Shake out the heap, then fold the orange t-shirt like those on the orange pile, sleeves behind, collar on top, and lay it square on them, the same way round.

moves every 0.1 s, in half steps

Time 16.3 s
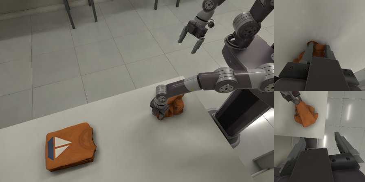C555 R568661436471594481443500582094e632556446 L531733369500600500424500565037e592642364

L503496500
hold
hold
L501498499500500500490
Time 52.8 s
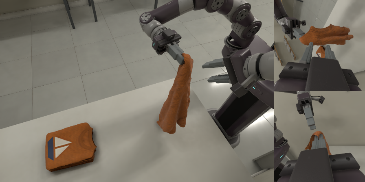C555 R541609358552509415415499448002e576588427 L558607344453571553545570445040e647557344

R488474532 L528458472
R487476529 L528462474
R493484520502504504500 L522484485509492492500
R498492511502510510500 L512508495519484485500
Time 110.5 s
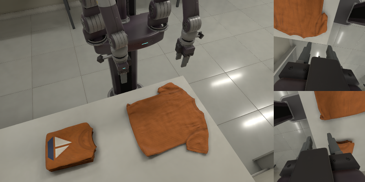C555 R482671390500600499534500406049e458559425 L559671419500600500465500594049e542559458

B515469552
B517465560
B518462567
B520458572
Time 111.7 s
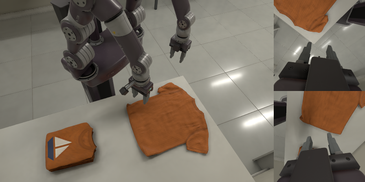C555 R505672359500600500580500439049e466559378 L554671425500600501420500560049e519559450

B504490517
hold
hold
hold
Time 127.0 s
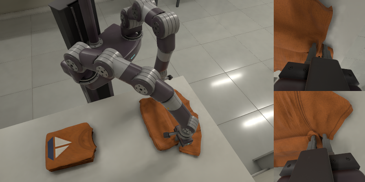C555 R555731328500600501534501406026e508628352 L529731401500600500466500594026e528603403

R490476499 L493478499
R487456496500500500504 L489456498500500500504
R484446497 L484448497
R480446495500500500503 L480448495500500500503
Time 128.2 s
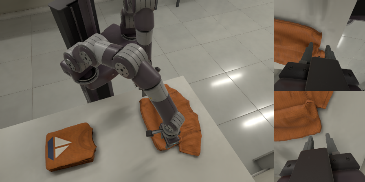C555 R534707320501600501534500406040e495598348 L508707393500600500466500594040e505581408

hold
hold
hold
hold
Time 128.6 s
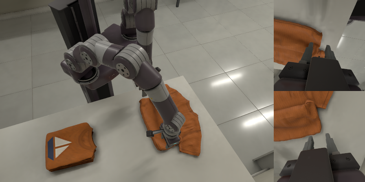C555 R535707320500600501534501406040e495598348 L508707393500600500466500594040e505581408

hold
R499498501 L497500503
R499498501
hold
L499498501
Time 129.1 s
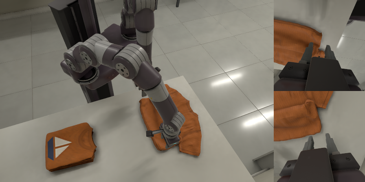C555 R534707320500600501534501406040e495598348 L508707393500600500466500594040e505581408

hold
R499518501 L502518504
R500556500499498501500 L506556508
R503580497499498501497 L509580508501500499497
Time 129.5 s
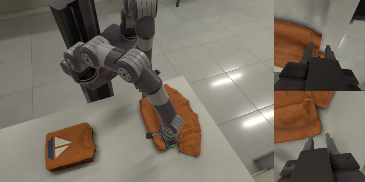C555 R534712320500600500534500406040e497603346 L509712394500600500466500594040e506586405

R504584496 L509584508501500499497
R500574497 L506572511500500500497
R497548500 L502548510
R497530503 L497532506499500499500
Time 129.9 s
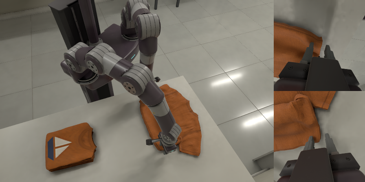C555 R535729319499600501535501406037e500615344 L510729395500600501466499594037e510600397

R499524504 L499526501
R500520503 L501520501
R501510501 L500510503
Le483508570
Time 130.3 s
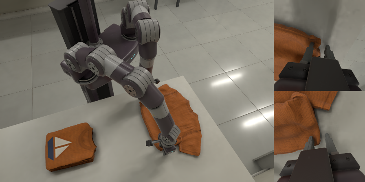C555 R535733319500600500535500406037e501619344 L510733395500600500466500594037e510605396

Le484506572
Le484506572
hold
R499498501
hold
R499500501 L499500501
R499502501 L499502501
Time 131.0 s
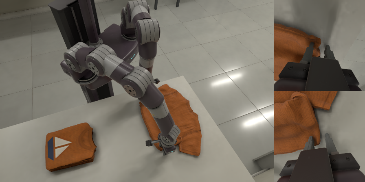C555 R535733319500600500535500406037e501619344 L510733395500600500466500594037e510605395

R499502501
R500502503 L500502503
R500502503
R500502503 L501502501
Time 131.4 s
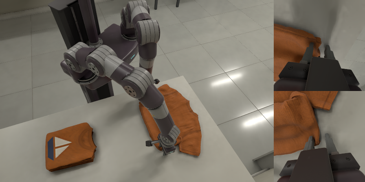C555 R535734319500600500535500406037e501620343 L510733395500600500466500594037e510606395

R499502501 L500502500
R497502503499500501495 L499502501500500500495
L500502500
R497500506500500500490 L501502499500500500493
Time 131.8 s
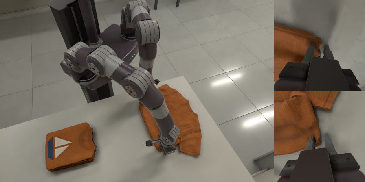C555 R535734320499600500535500406032e501620344 L510734395500600500466500594032e510606395

R497500506 L501500499
R497502506499500499494 L500500500500500500494
L501502499
R497500506500500500490 L501500499500500500490
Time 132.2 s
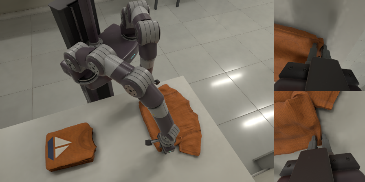C555 R534734320500600500535500406019e501620344 L511734394500600500466500594019e510606395

R497502506500502500490 L501500499500500500490
R497502506500502500497 L501502499500500500497
R497502506500500500500
R497502506 L501502499
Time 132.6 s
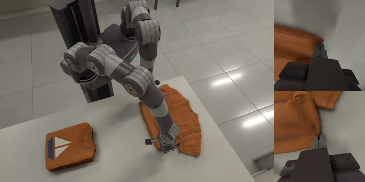C555 R534734321500600500534500406005e501619344 L511734394500600500466500594004e510606395

R496502507 L500502497
L500500497
hold
L500502500
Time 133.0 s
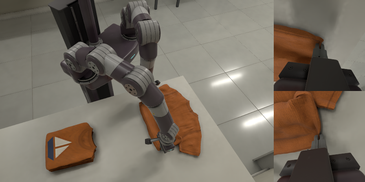C555 R534734322500600500535500406005e501619345 L511734393500600500466500594003e510606395

hold
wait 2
R493490499 L494488500
R490476496 L490474502
R490466493 L487468502
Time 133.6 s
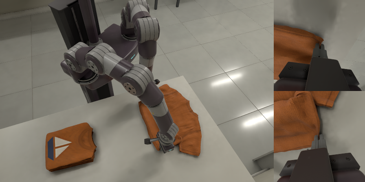C555 R533731321500600500534500406004e500617344 L510730393500600500466500594003e509604396

R487466494500502500495 L483468501
R475476491 L473476494
R463486488 L463488488
R457490485 L454492486
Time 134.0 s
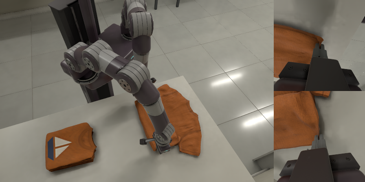C555 R527726318500600500534500406003e497611343 L503726391500600500466500594003e503599397

R454492486 L452492484
R455492487 L455492484
R458492487 L457492485
R458492487 L455492484
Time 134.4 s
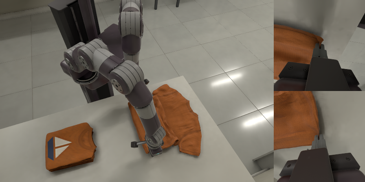C555 R518725315500600500534500406003e492608339 L494725388500600500466500594003e494598396

R457490485 L455492484
R455492487 L455490484
R458492487 L455492484
R463502488 L461500487
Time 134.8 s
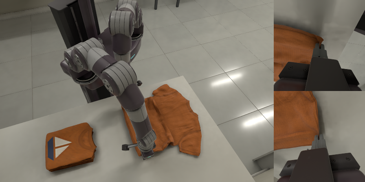C555 R509724312500600500534500406003e486605336 L484724385500600500466500594003e486597395

R467510489 L465510488
R470514492 L468516488
R471514493 L470516492500500500500
R481508497 L483508498
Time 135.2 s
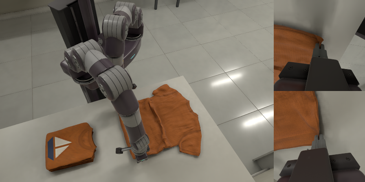C555 R502727309500600501534500406003e483606333 L477727381500600501466500594003e479600395

hold
L500498503
hold
hold
hold
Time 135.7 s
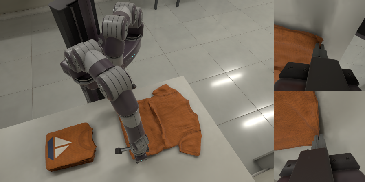C555 R502727309500600500534500406003e483606332 L477727381500600500466500594003e479601395

hold
hold
R501498501
hold
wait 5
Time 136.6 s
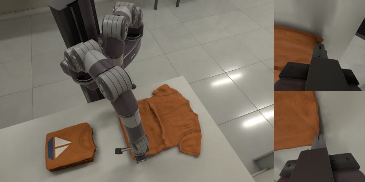C555 R502727309500600500534500406003e483607332 L477727381500600500466500594003e479601395

R490500499 L490498499497500506500
R481500497 L481500497496500510500
R478498494 L477500493495500514500
R477498493 L473498492492500517500
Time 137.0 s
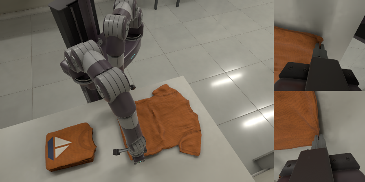C555 R499728308500600500534500406003e481606331 L473727380494600498466500594003e480602398

R474500493 L471498493492500517500
R473500492499498501500 L471498496494500519500
R477500493 L474498496494500516500
R487498499 L487498499498500509500
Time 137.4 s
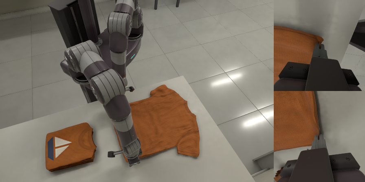C555 R494728306500600500534500406003e478606329 L468727378483598493466500594003e483605407

R496498502
hold
hold
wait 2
L499500504
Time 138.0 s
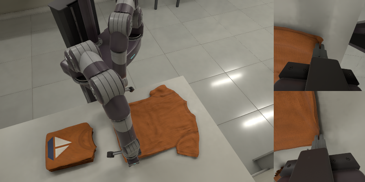C555 R493728305499600500534500406003e478606329 L467727378480598493466500594003e483605407

hold
hold
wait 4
R502506504 L502508504
R504516504499500499500 L504518504
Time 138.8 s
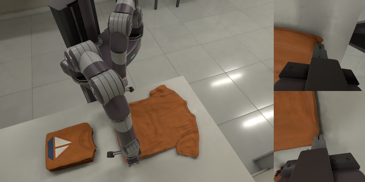C555 R493728305499600500534500406003e478607329 L467727378480598493466500594003e483606407

R506518505 L507520504
R506516505 L506518505
R504510504 L503512505
L500502503499500499500
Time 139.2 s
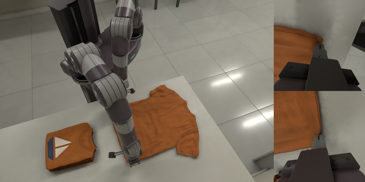C555 R494733306500600500535500406003e479610328 L468732379480598493466500594003e484610407

hold
hold
L499498504499500501506
L499498504499500501516
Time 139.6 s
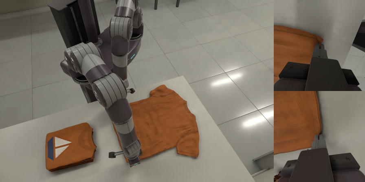C555 R494733306500600500535500406003e479610328 L468732379481598493466500594003e484610407

L499498504
L500492506500500500505
L512462508
L527436508500500500505
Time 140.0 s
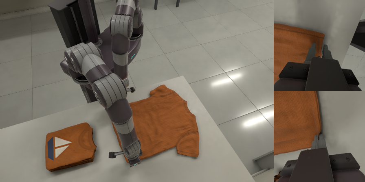C555 R494733306500600500535500406003e479610328 L469729380480598492466500594024e485607409

R500498503500502500500 L545440503
L559456497500500500505
L563464495
L565466494501500499505
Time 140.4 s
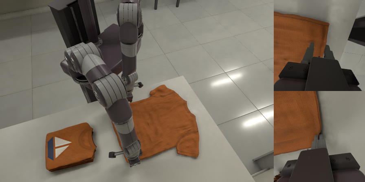C555 R494733306500600500534500406003e479610328 L481718379480598492466501594034e493597411

L563466495
L566464495501498499500
L572454497504490496500
L578444500507482493500
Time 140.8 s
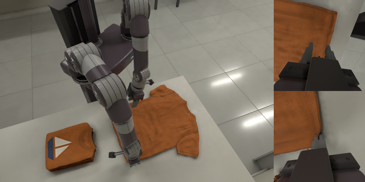C555 R494733306500600500534500406003e479610328 L495709377481598493463499593039e502590412

L584438500505478491500
L585438501508478491500
L584440502508478491500
L583442507508476491500
